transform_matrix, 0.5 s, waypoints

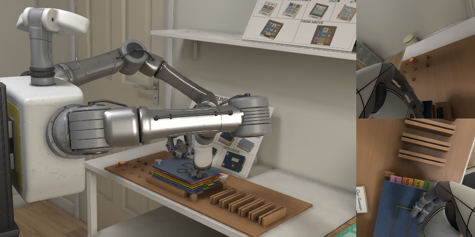R 604 60 121, 19 88 -44, -10 -43 -90, 39, tips 14 23 134, 25 78 136, 6 78 136, -11 79 131. L 633 208 86, 0 -1 -100, 64 -77 1, 10, tips 17 -32 122, 18 -69 123, 7 -49 68, -11 -47 60. Base. Camera -328 -1236 697, 53 81 -26, 84 -54 3
right matrix: 0.976 -0.096 0.194 0.604 -0.216 -0.428 0.877 0.060 -0.001 -0.899 -0.439 0.121; gripper: 0.039; thumb: 0.014 0.023 0.134; index: 0.025 0.078 0.136; middle: 0.006 0.078 0.136; ring: -0.011 0.079 0.131
left matrix: 0.768 0.640 0.003 0.633 0.640 -0.768 -0.008 0.208 -0.003 0.008 -1.000 0.086; gripper: 0.010; thumb: 0.017 -0.032 0.122; index: 0.018 -0.069 0.123; middle: 0.007 -0.049 0.068; ring: -0.011 -0.047 0.060
base: 0.000 0.000 0.000

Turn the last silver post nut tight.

right matrix: 0.976 -0.093 0.195 0.604 -0.216 -0.423 0.880 0.059 0.000 -0.901 -0.434 0.113; gripper: 0.051; middle: 0.007 0.102 0.137; ring: -0.011 0.079 0.132
left matrix: 0.920 -0.393 0.003 0.634 -0.393 -0.920 -0.001 0.210 0.003 0.000 -1.000 0.085; gripper: 0.000; thumb: 0.017 -0.041 0.119; index: 0.020 -0.060 0.120; middle: 0.007 -0.048 0.068; ring: -0.011 -0.046 0.060
